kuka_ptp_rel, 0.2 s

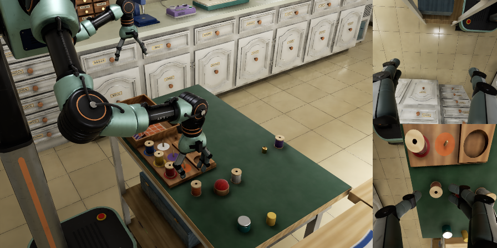R joints -21 54 103 51 -76 10, 334 -467 89, 0 0 -100, 100 0 0, 52, tips 0 -35 145, 12 34 146, -12 34 147. L joints 19 17 91 17 -109 0, 505 337 162, 0 0 -100, -100 0 0, 126, tips 0 75 145, 12 -74 147, -12 -74 146. Torso joints 872. Base. Camera -117 -1169 827, 44 71 -56, 84 -54 -2

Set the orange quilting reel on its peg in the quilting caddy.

R: PTP_REL {A1 1.34, A2 -1.73, A3 -4.08, A4 -0.43, A5 0.89, A6 -3.53}
R: GRIP(51.6)
